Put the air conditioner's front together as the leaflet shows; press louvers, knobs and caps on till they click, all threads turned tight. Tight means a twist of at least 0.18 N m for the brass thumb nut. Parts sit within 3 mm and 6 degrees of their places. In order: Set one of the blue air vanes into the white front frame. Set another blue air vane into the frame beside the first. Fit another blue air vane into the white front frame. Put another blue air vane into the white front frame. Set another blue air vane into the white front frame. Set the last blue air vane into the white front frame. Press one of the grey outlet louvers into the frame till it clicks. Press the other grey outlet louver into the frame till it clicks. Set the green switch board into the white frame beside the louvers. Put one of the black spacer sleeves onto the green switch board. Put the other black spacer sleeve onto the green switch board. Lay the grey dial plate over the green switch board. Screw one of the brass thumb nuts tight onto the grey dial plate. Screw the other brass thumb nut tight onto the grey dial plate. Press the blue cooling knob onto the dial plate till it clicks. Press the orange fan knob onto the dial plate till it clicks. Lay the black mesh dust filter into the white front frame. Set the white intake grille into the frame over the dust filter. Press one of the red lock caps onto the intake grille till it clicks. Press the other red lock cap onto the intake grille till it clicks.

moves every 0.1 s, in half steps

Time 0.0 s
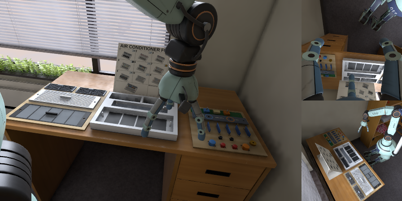C533 R518578340499600500414499551142t500418647i571541647m429541647e448480303

hold
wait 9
B504500504
B514499515
B528498529
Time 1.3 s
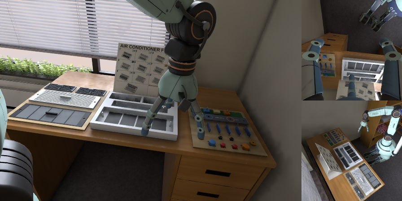C533 R518577343499600501413499549142t500418647i571541647m429541647e449480305

B541497543
B551497553
B558498560
B561498563
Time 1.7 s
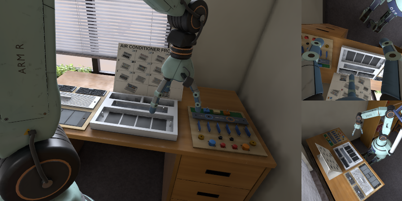C533 R522577372499600500407499536142t500418647i571541647m429541647e459480323

B560498562
B555498558
B547498550
B537498540
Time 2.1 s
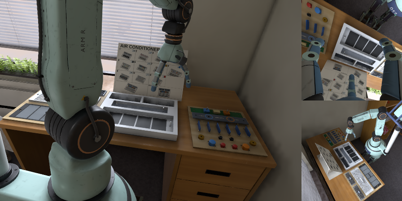C533 R520578406499600500402499518142t500418647i571541647m429541647e466480347

B525499527
B512499513
hold
hold
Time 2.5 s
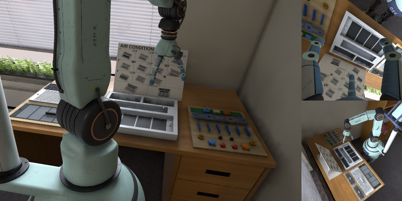C533 R518578416499600500401499513142t500418647i571541647m429541647e468480353

hold
hold
hold
hold
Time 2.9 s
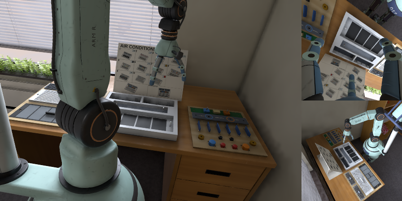C533 R518578415499600500401499514142t500418647i571541647m429541647e468480353

E499500
E486493
E463482
E441471
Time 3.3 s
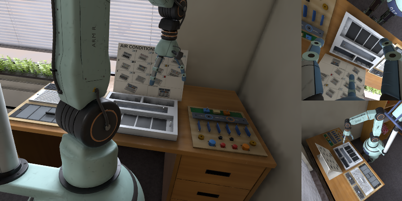C533 R518578415499600500401499514142t500418647i571541647m429541647e468480353

E436469
E452477
hold
hold
